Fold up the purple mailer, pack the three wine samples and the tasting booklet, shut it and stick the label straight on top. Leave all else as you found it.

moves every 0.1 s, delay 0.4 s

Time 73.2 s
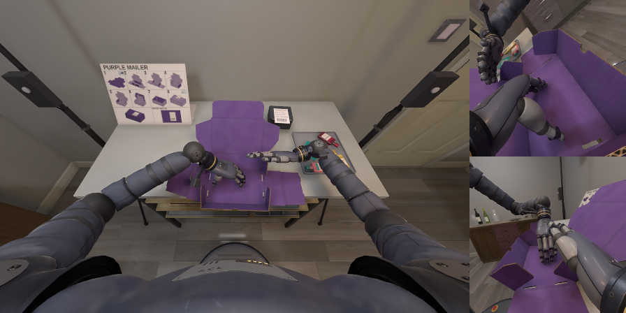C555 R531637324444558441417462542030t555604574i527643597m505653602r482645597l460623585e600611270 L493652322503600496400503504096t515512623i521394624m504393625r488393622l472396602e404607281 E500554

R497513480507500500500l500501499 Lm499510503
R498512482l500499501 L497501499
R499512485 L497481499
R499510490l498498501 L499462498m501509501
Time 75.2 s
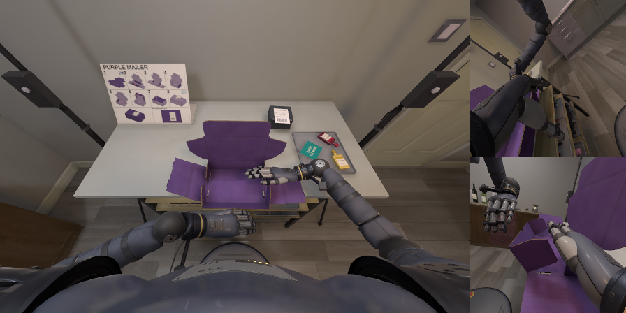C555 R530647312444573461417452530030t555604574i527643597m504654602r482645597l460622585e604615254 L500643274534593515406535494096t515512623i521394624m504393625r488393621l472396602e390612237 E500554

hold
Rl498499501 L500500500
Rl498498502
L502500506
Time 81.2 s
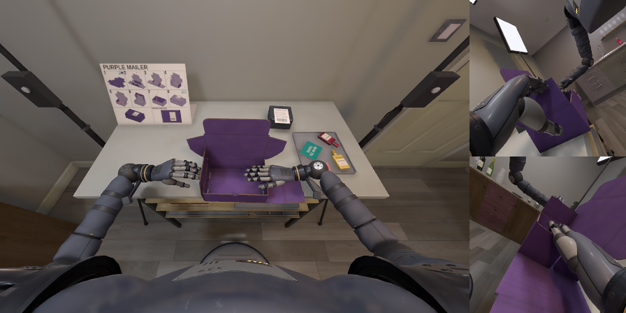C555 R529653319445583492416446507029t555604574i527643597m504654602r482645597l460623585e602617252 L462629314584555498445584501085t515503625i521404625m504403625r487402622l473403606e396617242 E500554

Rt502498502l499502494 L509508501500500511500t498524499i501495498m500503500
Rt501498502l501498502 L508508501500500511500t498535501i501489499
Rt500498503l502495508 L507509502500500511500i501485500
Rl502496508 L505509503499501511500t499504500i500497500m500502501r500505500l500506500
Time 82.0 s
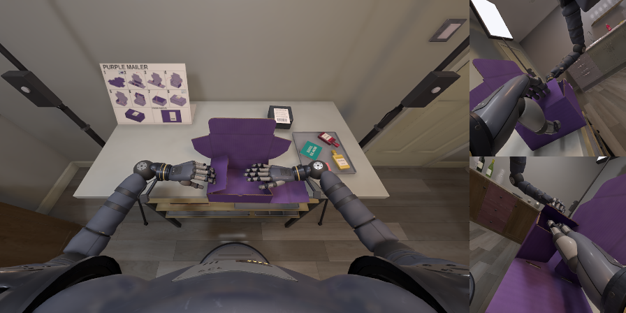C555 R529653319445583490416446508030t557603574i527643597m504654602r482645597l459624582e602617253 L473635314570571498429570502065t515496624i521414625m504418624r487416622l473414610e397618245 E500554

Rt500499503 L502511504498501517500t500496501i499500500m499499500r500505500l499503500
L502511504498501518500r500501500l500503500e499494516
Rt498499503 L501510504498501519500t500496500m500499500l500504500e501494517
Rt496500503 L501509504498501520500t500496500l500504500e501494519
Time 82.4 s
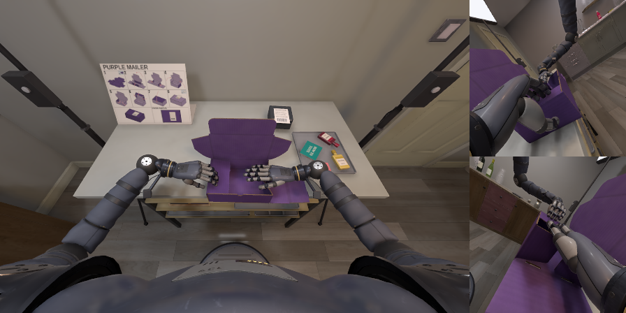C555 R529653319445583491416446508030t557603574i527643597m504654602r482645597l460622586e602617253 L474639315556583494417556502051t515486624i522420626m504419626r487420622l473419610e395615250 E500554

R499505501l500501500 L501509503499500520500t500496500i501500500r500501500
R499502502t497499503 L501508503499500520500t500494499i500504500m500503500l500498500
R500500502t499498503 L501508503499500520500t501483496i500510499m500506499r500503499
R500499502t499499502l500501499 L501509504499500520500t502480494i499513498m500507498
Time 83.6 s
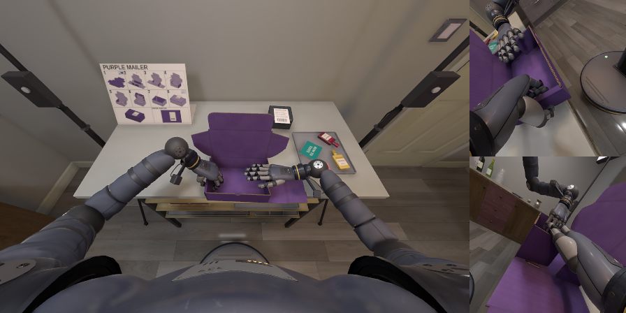C555 R529652319446583491416446507031t554603576i527643597m504654602r482645597l460624584e602617253 L472649318486599490401486502014t517460620i521433623m504430623r487426621l473423609e399609273 E500554

L497503500500500491500t501482492i499516495m500507498r500504499
Rl500501498 L496503500500501490500t502481491i499518494m500508497r500504500l500503500
Rt499501500l500501497 L496503500499501490500i499519493m500509497l500502500
Rl500502496 L496503500499500491500i499520493r501503500l500502500
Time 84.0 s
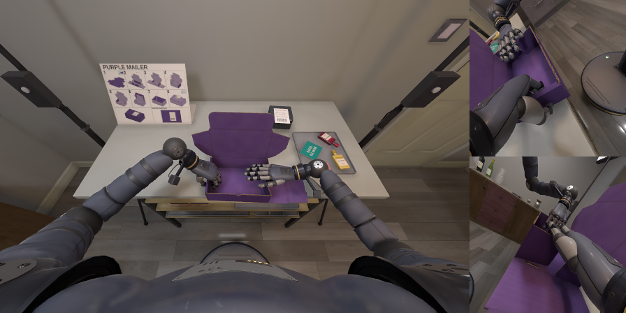C555 R529652319445583491416446507030t554604575i527643597m504654602r482645597l460623586e602617253 L471649318490599490401490502005t516455619i521436624m504434624r487431621l473426609e398609271 E500554

Rt500500499l500502495 L496502500500500491500m500510497r501504499l500502500
Rt501499499l500503494 L496502500500500490500t501481491
Rt501499500l500503494 L496502500500500490500
Rl500502495 L496502500500499491500i500520492m501510496l500502500
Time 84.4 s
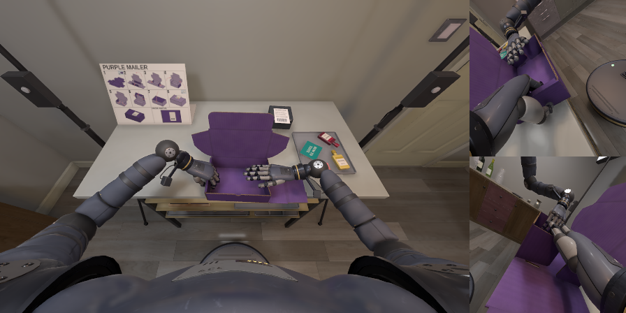C555 R529652319446583491416446507029t554604574i527643597m504654602r482645597l460621588e602617253 L471649318503599489400504502003t516454619i521436624m504435624r487434621l473429609e395609267 E500554

Rt504499501l500500499 L497502501500499494500
Rl500498503 L498502501
Rt502499501l500499504
Rt499500501l500499503
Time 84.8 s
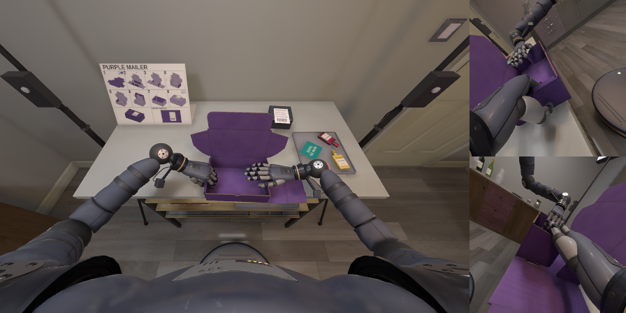C555 R529652319446583490416446508029t554604574i527643597m504654602r482645597l460624582e602617253 L470649317516598489401517503003t516454620i520437625m503436624r488435621l473430609e394610263 E500554

hold
Rl500499501 Lt500481491m500510495r500503499l500502500
Rt500499500l500500501
Rt501499500l500501500
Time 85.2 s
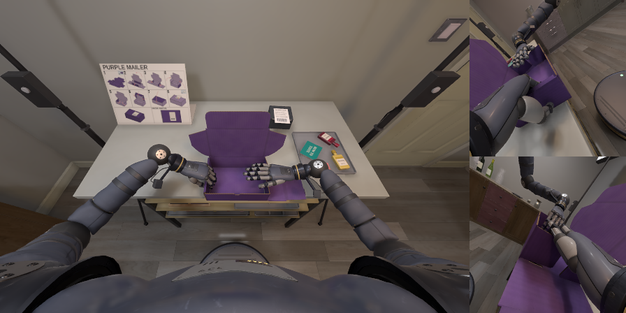C555 R529652319446583490416446508030t557604574i527643597m504654602r482645597l460624584e602617253 L470649318519598489402519503002t517454620i521437625m504437624r488436621l473431609e393610262 E500554

Rt500499500l500500501
Rt500500501l499500500 Lt499482492l501501500
Rt501500501
Rt500500501
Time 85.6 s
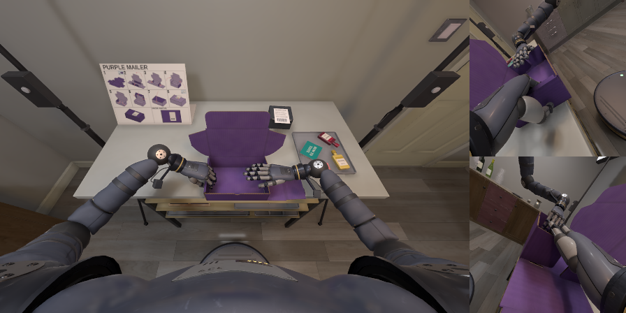C555 R529652319446583490416446508029t555604574i527643597m504654602r482645597l460623585e602617253 L470649318519598489402519503002t517455620i521437625m504437624r488436620l473432609e393610262 E500554

Rt500499500l500499500 Lt499487494i499515495m501508496r500502500l500501500
Rt501499500l500500499 L502502500500499505500t500495498i500505499m500503499r500501500
Rt501500500 L504502500500499512500t500501500i500499500m500499500r500499500l500499500
Rt500501500l500502497 L505502500500500515500t500502500i500498500m500498500r500498500l500497500
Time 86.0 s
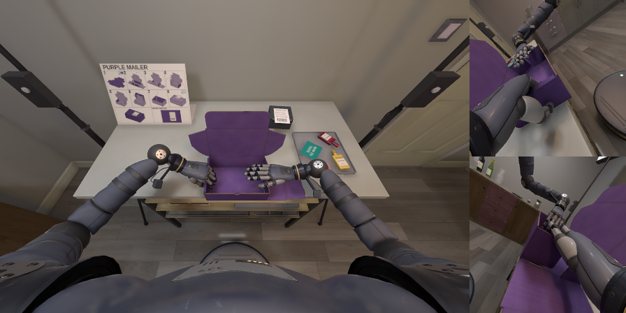C555 R529652319446583490416446508030t556604575i527643597m504654602r482645597l460623586e602617253 L470649318519598489402519503003t517455620i521437625m504437624r488437620l474432609e393610262 E500554

Rt500501500 L506502500500500516500m500498500l500499500
Rl500502496 L506500500500500515500r500499500l500502500
Rt502499500l500502496 L505499500501500513500t499504502i499502500r500502501l499503500
Rt501499501l500503495 Lt500489496i499510497m501504499r500504501l499506500
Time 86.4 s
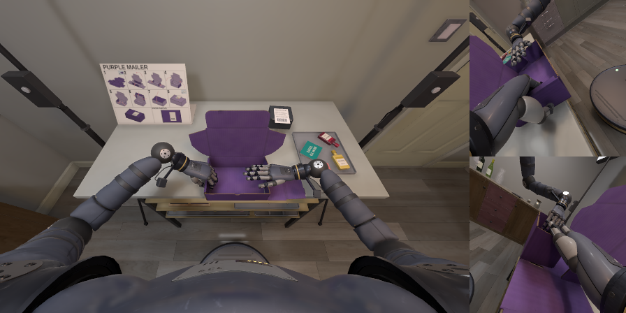C555 R529652319446583490416446508030t556604574i527643597m504654602r482645597l460621588e602617253 L470650318507599489400508502006t517457621i522436625m504436624r488436621l474432609e394609264 E500554

Rl500503494 L501500500500500500500t503475488i499517494m501508497
Rl499504493 L498500500500500495500t504470484i499517494m501509497
Rl499503496 L498500500500500492500m500507498r500506498
Rt499500501l499501499 L497500500500500491500i500516494l500501500
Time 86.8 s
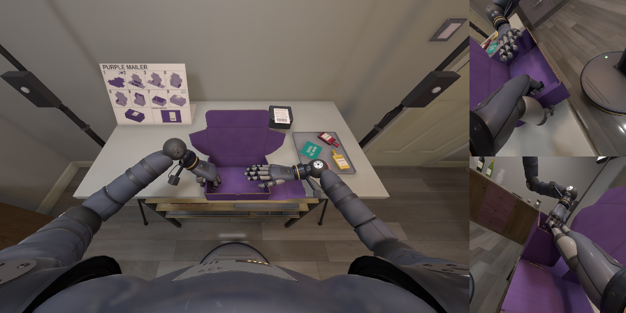C555 R529652319446583490416446508029t556604574i527643597m504654602r482645597l461621588e602617253 L471650317487599490401487503012t516461622i521435625m504434624r488436621l473433609e398608271 E500554

Rl500501499 L497500500499500491500i500517494m500508498
Rl500501498 L497500501499500491500i500518494m500509497l500502500
R500501500t500499500 L497500501500499491500
Rt501499500 L497500500500499492500
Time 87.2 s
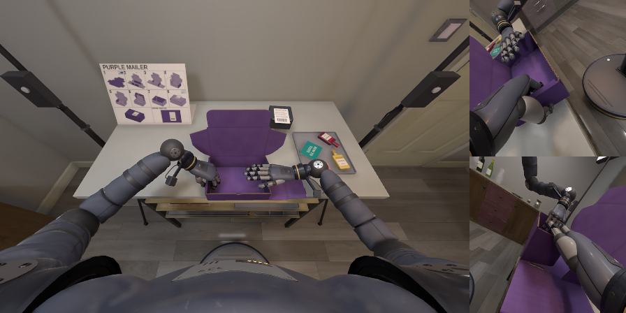C555 R529652319446583490416446508030t556604574i527643597m504654602r482645597l460623585e602617253 L471650317495599490400495503004t516456621i520437624m504437624r488438622l473437609e397609270 E500554

Rt500499500l500501499 L497500500500500492500
Rt501499501 L497500500500500491500
Rt503499501 L497500501500499492500
Rl499501498 L498500501500499495500
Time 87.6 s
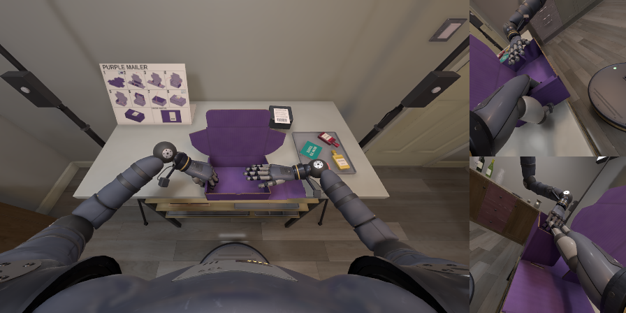C555 R529652319445583490416446508029t555604574i527643597m504654602r482645597l460622586e602617253 L470650317508599489400508502003t517455621i522437625m504437624r487438622l473438609e394609266 E500554

Rt501499500 L500499501500499497500
Rt499500500
Rt499500500l500501499
Rt499500501l500502498 L500498501499499498500t501480490i499514495m500506497r500503499
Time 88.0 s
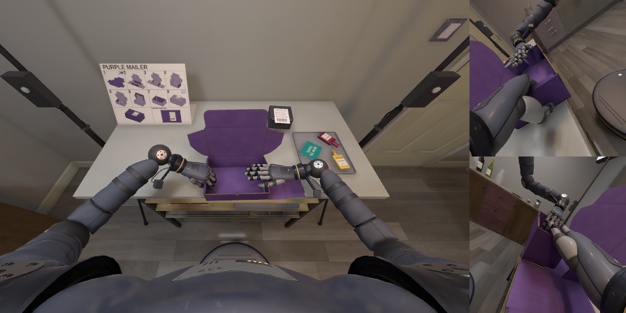C555 R529652319446583490416446508030t556604574i527643597m504654602r482645597l460624585e602617253 L470650317518598489402519503003t517456621i522438625m504438624r488439622l473438609e393610262 E500554

Rt499500501 L500496499492500498500t500493497i499505498m500502499r500501500l500501500
Rt498500501l500502498 L500494498485502498500t500501500i500499500m500499500r500499500l500499500
Rt500499501 L499493498481503497500m500498500r500498500l500498500
L499494497480503498500
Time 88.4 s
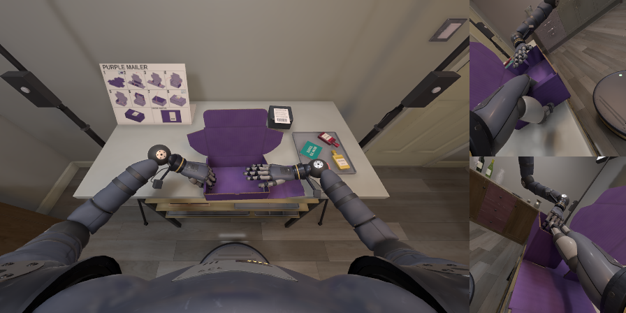C555 R529652319446583490416446508029t554604574i527643597m504654602r482645597l460622586e602617253 L470650317519598489402519504003t517456621i522438625m504439624r488439621l473438609e393610262 E500554

Rt500500501 L499496496482503499500
L499498497485503499500
Rt498500500 L499502498490502499500
Rt501499500 L500506498494501500500t501497499
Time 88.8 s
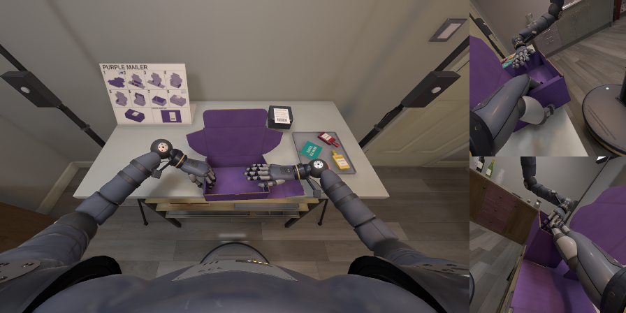C555 R529652319445583490416446508029t552605575i527643597m504654602r482645597l460624584e602617253 L469647316520592468403523503008t517459622i522435625m504437624r487438621l473436609e396609267 E500554

L500509498m500502500
Rt501500500 L499512498496501501500i500502499
L499515498494501501500t501496498m500502500
Rt498501500 L499518497i500503499
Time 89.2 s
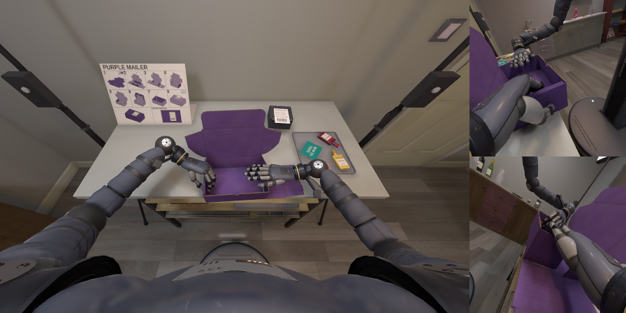C555 R529652319446583490416446508029t551605575i527643597m504654602r482645597l460624584e602617253 L469646314520585451403525503008t517459621i522435626m504437624r487438622l473436609e400609273 E500554

L499521497492500502500t500496498
L498522496t497507503i499500500m500499501r500502500l500501500
L498522496490500502500t497505502i499502499r500503500l500503500
Lt498500500i499504499m500501499
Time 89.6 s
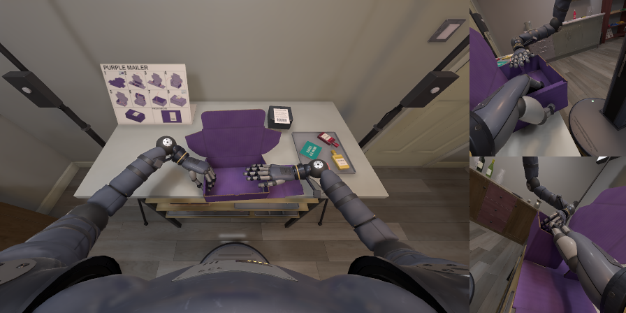C555 R529652320446583490416446507029t553605574i527643597m504654602r482645597l460624584e602617254 L469647315521585452403526504007t518459621i522435625m504438624r487438622l473436609e400610274 E500554

Rt500499501 L497521495t499496499m500502499r500498500l501498500
Lt500497500r500501500l501501500
L497520495t500498500i500501500l501501500
Rt499500501 L497517495489498503500t500500499m500499500r500502500l500502500
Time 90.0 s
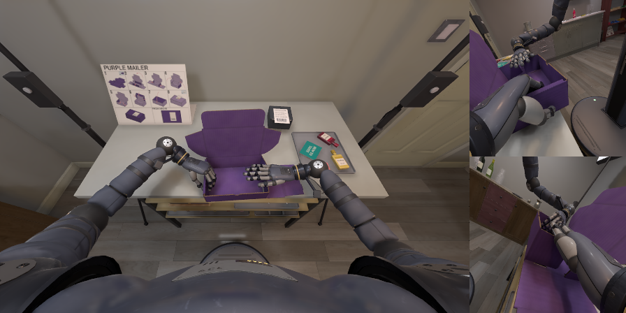C555 R529652320445583491416446507028t551605574i527643597m504654602r482645597l460624584e601617254 L470648316521586454404526505011t516463623i521436625m504438625r487440622l471438609e400610274 E500554

L497513495491496503500t500501499i500499500r500499500l500499500
Rt498500501 L497510496493494503500
L497506497495494502500m500499500r500499500
L497503497497494502500i500501500
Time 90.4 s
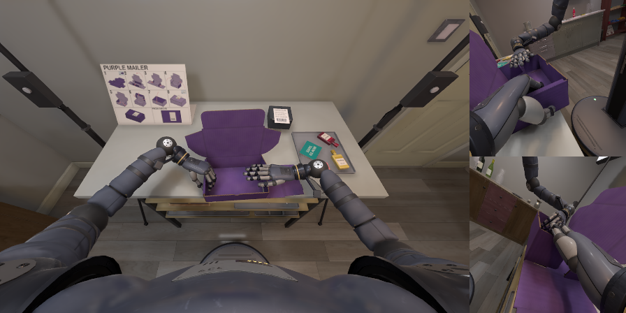C555 R529652320445583491416446508028t551605574i527643597m504654602r482645597l460624584e601617254 L470648316521587455403526505009t516462623i521437625m504439624r487441622l471439609e400610274 E500554

L498501498500494503500t500499500i500503500
L500501500504496506500e496500494
L503501502508497510500
L505502502510498514500
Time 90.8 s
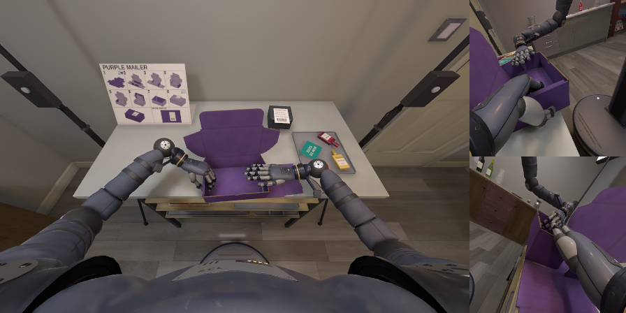C555 R529652319445583490416446508028t549606574i527643597m504654602r482645597l460624584e602617253 L470647315521588457403523499012t516464622i521436625m504438624r487440622l470438609e398609271 E500554

L505504502512499515500t499497500i500502499
L505504503512500515500
L505504503512500514500t498504501i500498500m500502501l502505500
L504504502510500511500i500497501m500503501
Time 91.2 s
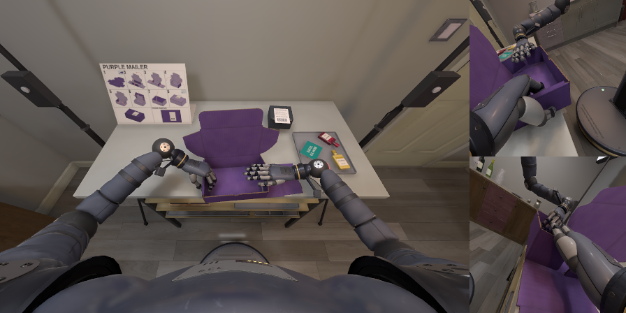C555 R529652319446583490416446508028t549606575i527643597m504654602r482645597l460624584e602617253 L470647315512593467401511495012t517465623i521438625m504438624r487439622l471438609e396609268 E500554

L503503502508499508500i500497501m500503501l501505500
L501502501504499503500t500494499i500501500m500501500r500501500l500498500
L499501500502500497500t502479493i499509497m500504497r500503499
Rt500501500 L497500500501501493500t504466485i499516494m501508495r501504498
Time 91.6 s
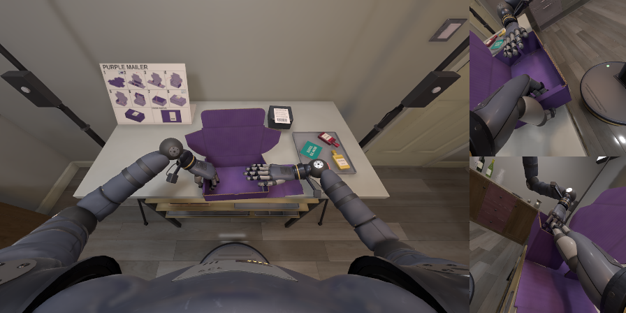C555 R529652319446583490416446508028t549606575i527643597m504654602r482645597l460624584e602617253 L471649317492598484401491495014t516468624i521438624m504438625r487439622l472440609e396607271 E500554

L498500500500500492500t504467483i499516493m501510495r501506498
L498500500500500491500t504472486i499515494m501511495r501506498l500501500
Rt499500500 L498500500500500491500
Rt503498500 L498500500500500492500i500516494r500506498
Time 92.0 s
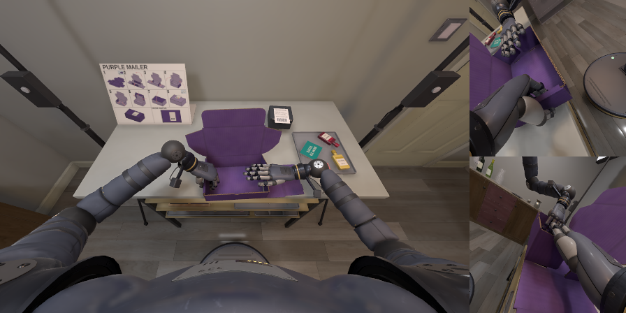C555 R529652319445583490416446508028t549606575i527643597m504654602r482645597l460624584e602617253 L471650317490599489401489494006t515461622i521441624m504440624r487440621l472440609e395607270 E500554

L497501500501499492500
L497500500501499491500r501507497l501502499
Rt504498501 L497500500500499491500
L498500500500500491500
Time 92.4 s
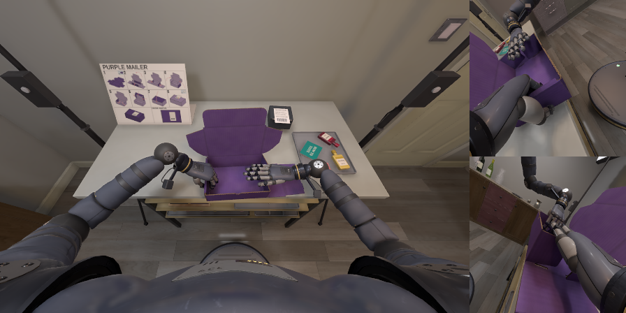C555 R529652319445583490416446508027t549606574i527643597m504654602r482645597l460624584e602617253 L471650317503599489400502494003t516459622i520441624m504441624r488441621l472440609e393607266 E500554

L498500501501499492500
Rt501499501 L499500501501499495500
Rt500499501 Lt502474487i499516493m500510496r500506498l500501500
L500499501
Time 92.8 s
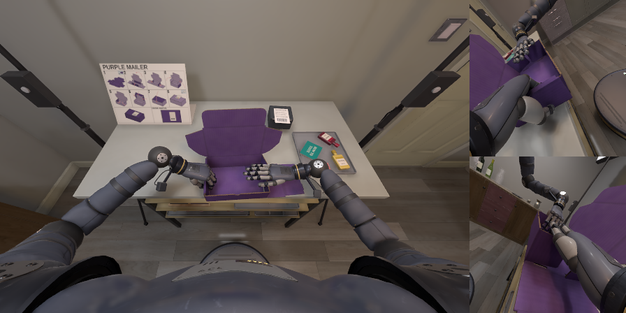C555 R529652319445583490416446508029t552605574i527643597m504654602r482645597l460624584e602617253 L470650317515598490401515494003t516459622i521441624m505441624r488441621l473440609e391608262 E500554

Rt500500501
R500502499t502499501
R499502495501501500500t501500501 L500499499500499498500
R499502491501502500500t499500501 L499499497500501498500
R498502487500503500500 L498500494500502499500
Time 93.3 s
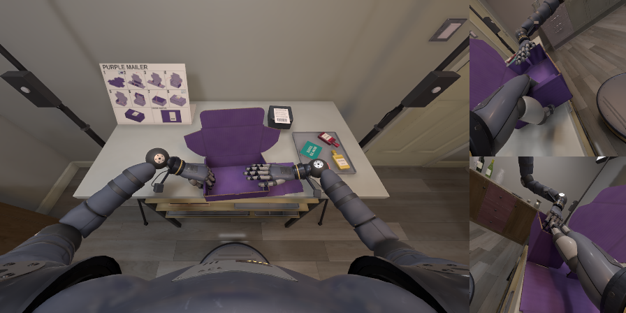C555 R529652319445583490416446508029t552605574i527643597m504654602r482645597l460624584e602617253 L470650317520598491402519495003t516460622i522441624m504442625r488442621l473440609e390608260 E500554

R498502484500504500500t499499501 L498500493500502499500
R498502484501504500500t499499501 L499499493500503499500
R498502485501503500500t499500501 L499499494500503499500t501475487i498517492r501506497l500502500
R499502489500502500500 L499500496500502499500
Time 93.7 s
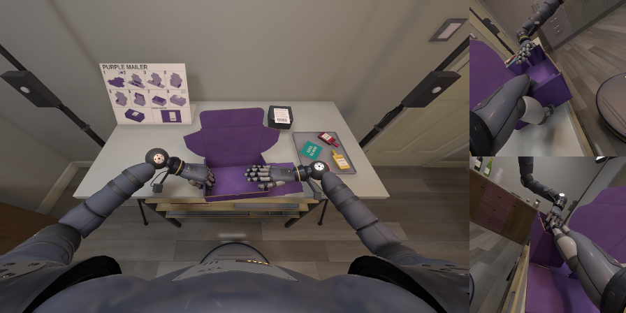C555 R529652317445583491416446509028t551605574i527643597m504654602r482645597l460624584e603617251 L469650316520597490402520497003t517459622i522441624m504442625r488442621l473440609e390608260 E500554

R499502493500502500500 L500500497498501499500t500480491i499513494m500507496r501505498l500501500
L500497498491501498500t500493498i501505499m500502499r500501500l500499500
Rt502499500 L500494499485502498500t501501500i501499500m500499500r500499500l500498500
Rt503499500 L499493499481503498500t501502500i501498500m500498500r500497500l500497500
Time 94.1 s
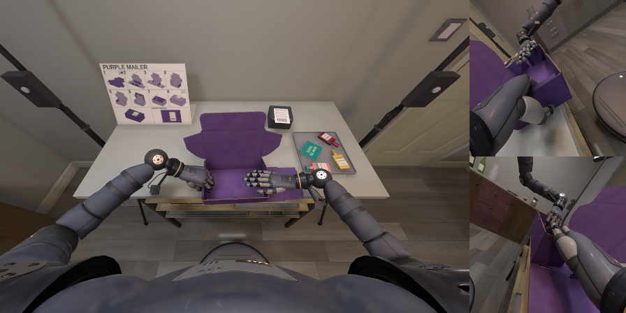C555 R528652311445583494417446514028t548606575i527643597m504654602r482645597l460624584e605616243 L469650313520597490402520502003t516459622i520441624m504442625r488443621l473441609e389607259 E500554

Rt503499500 L499493498480503498500i501498500m500497500l500497500
Rt504498500 L499495498482503499500
Rt504498500 L499498498486502499500
L499502498491501499500t500499499
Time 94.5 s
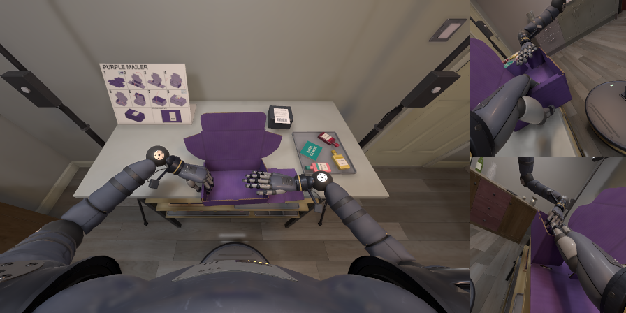C555 R528652310445583495417446515028t549606575i527643597m504654602r482645597l460624584e605616241 L469648312521595475402522502007t516462623i520440625m504441625r488442621l473440609e391608262 E500554

Rt502499501 L500506499495501500500
Rt502499501 L500509499496501501500t500498499
Rt501500501 L499512498496501501500t500497499i501502499
Rt499500501 L499515498495500501500t499502501i500501500r500502501l500503500
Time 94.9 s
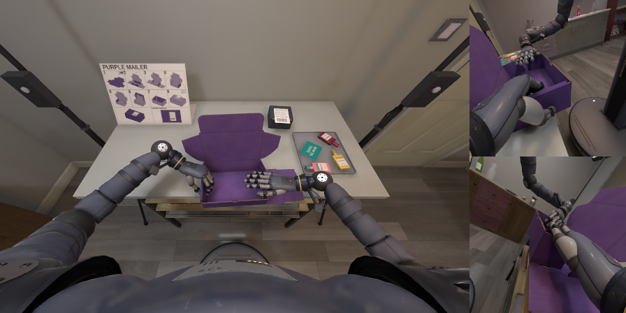C555 R528652310445583495417446515029t552605574i527643597m504654602r482645597l460624584e605616241 L468646310522585453403525500011t517464623i521437625m504438625r488440621l473437609e395608269 E500554

Rt497500501 L499517497493500501500t499499500i499503499m500501499
L499520497t499494499i499505499m500502499
L498522496491501502500t500494499i499504499
hold
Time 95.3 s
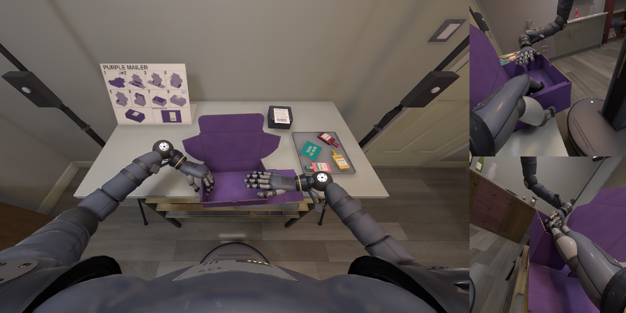C555 R528652310445583495417446515029t554604574i527643597m504654602r482645597l460624584e605616242 L468647311521585452403525501011t517464622i522437625m504438625r488440621l472437609e396608270 E500554

Rt501500500 L498521496t499496499
Lt498498499i500502499
Lt498500500i500501500m500500501
Lt498501500
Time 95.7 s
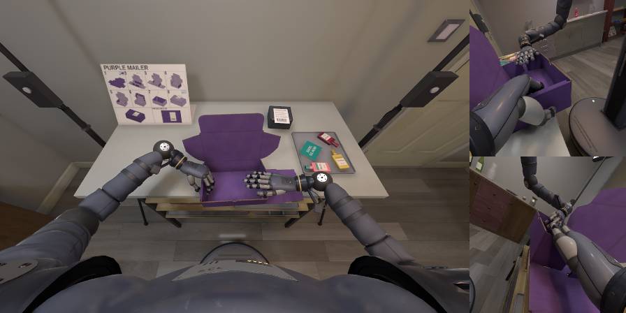C555 R528652311445583495417446515028t550605575i527643597m504654602r482645597l460624584e605616243 L469647312521586454403525503011t517465623i521438625m504439624r488441622l472440609e396609271 E500554

L497516495489498501500t498500500
L497512496491497501500t498500500i501500500
L496508496493496501500r500502500l501501500
L496505497495495501500
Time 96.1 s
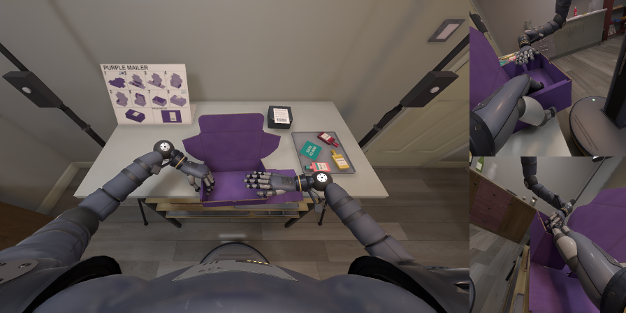C555 R528652311445583495417446515028t550605574i527643597m504654602r482645597l460624584e605616242 L469648312521587455403525503012t517466623i521438625m504439625r488442622l471440609e396608271 E500554

L497501498496495500500t499500500i499500500
L498498499498496500500t499497500i499502500m500501500r500501499
Lt501484495i499508498m500504498r500502499
Lt503471488i499514495m501507497r500504498
